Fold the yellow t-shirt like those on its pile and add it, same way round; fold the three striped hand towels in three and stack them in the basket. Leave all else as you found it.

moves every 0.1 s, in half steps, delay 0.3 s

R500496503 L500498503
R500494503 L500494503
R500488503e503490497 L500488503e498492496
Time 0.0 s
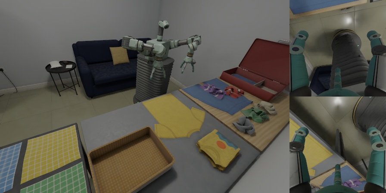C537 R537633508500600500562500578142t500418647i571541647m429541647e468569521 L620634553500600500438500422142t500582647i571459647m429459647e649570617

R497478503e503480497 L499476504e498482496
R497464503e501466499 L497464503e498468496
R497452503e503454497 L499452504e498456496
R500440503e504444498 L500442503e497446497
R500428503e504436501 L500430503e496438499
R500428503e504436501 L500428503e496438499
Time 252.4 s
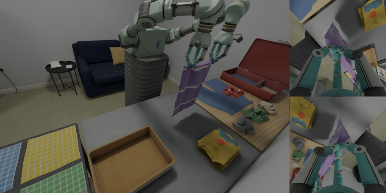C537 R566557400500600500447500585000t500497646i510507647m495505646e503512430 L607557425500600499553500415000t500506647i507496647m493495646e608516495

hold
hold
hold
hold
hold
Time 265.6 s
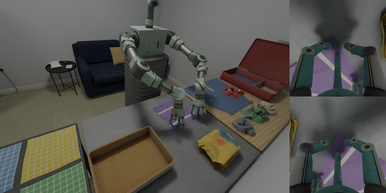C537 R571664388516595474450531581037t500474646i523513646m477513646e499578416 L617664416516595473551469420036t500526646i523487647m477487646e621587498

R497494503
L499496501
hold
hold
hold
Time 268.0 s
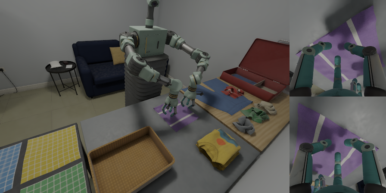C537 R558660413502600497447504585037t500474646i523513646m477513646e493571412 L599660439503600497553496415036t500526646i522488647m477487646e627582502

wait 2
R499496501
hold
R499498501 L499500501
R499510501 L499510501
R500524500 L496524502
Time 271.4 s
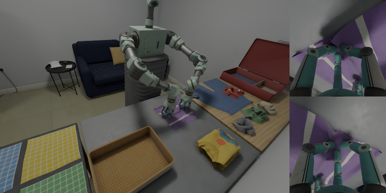C537 R557670416500600500447500585013t500483643i512507642m489507642e494578414 L596671441500600501553501415008t500515642i509495640m491495641e624588502

R503504503t500525486i472484478m528484478 L494502500t500477486i474515479m527515478
R504502504i476486481 L493502499t500480488m524513480
R504502504t500518489i478487483m521489484 L493504499t500481488i477513481m524513480
R503502505 L493504499i478512482
R504504504t500518489i478486482 L493504499
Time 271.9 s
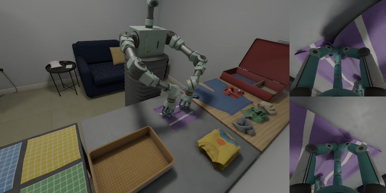C537 R557671417500600500447500585000t500491641i506505640m495502638e495579414 L596670441500600500553501415000t500510641i505497640m493496641e624588502

R506504505i477486481m520489484 L491504498
Rt500519488i477485481
R506504505m521489484 L491504498
Rt500520487m521489483 L491504498
R505504507i476485480 L491504498
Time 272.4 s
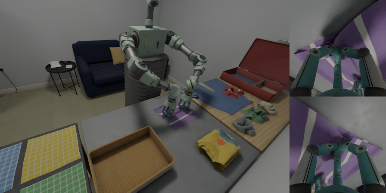C537 R558670417500600500447500585000t500491642i506505640m496501639e496579415 L595670441500600500553500415000t500509641i505497640m493496641e623588501

R505502507 L493502499
hold
R502504504i476484479 L497504500
hold
hold
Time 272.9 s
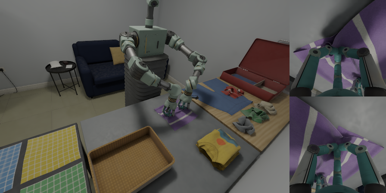C537 R559670418500600500447500585000t500491642i506505641m497501639e496579415 L594670440500600501553500415000t500509641i505497640m493496641e622588500

hold
R500486503 L499486501
R500470503 L497470503
R500452503m521489482 L499452501
R497442503t500521486m521489482 L499442501i477513481
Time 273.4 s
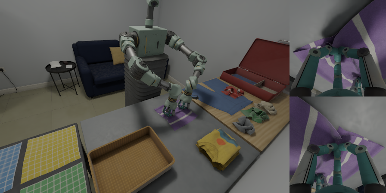C537 R559670418500600500447500585000t500491642i506505641m497501639e497579415 L593670440500600501553500415000t500509641i505497640m493496641e622588500

R497438503 L497438503t500481488
R497438503 L497438503m525514479
R499440501501498501500 L497440503
R499440501i475484479 L499440501
R499440501 L499440501499500501500t500480487
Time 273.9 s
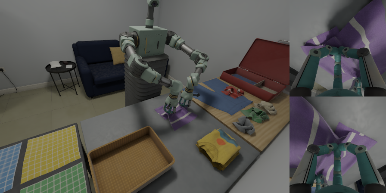C537 R560662418500600500447500585000t500491643i506505641m497500639e496574414 L593662440500600500553500415000t500509642i505497640m493496641e624584500

R499442501 L499442501m526514478
R499456501i475484478m522489482 L499456501
Li476514480
Rt500522486 Lm526515478
Rm522489481
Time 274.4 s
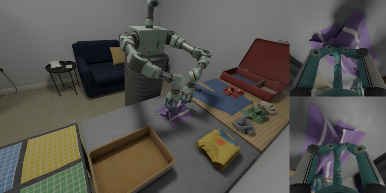C537 R560651418500600501447499585000t500491643i506505642m497500639e494566412 L593651440499600500553500415000t500509642i505497641m493496642e627577500

Rt500522485 Li476514479
Rt500522485i475484477m523489481 Lt500479486
hold
hold
hold
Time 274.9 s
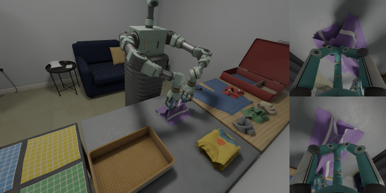C537 R560649418500600501447499585000t500491643i506505642m497500640e494564412 L593649440499600500553500415000t500510643i505498641m493497642e627575501

hold
Rm523488480
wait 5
R497470503 L500472503
R497444503 L500446503
R499420501 L500420503499500499500
R496412502 L500412503
R496410502 L499410504
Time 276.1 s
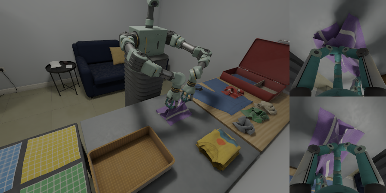C537 R560648418500600501447499584000t500491643i505505642m497500640e494564412 L593648440499600500553500415000t500510643i505498641m493497642e627575500

R496410502 L502410504
R496410502 L500410503
R496410502 L501410501
R496410502 L500410503
R497408503500502500500 L500410503501500499500
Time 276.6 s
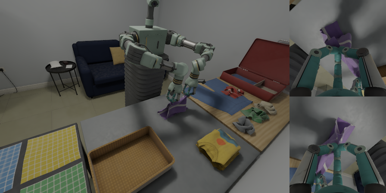C537 R559632418500600501447499585000t500491643i505505642m497500640e492554411 L594632440500600499553499415000t500510643i505498641m493497642e629565501

R497408503 L499408504
R497408503 L500408503
R496410502 L500408503
R496410502 L500410503
R496410502 L500410503
